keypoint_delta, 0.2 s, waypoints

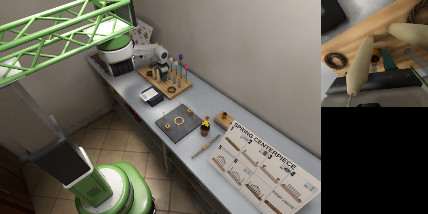R -53 1000 1149, 0 100 0, -39 0 92, 44. Base. Camera 1057, -6 76 65, 100 8 0

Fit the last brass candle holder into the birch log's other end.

R500500500492501520508501481
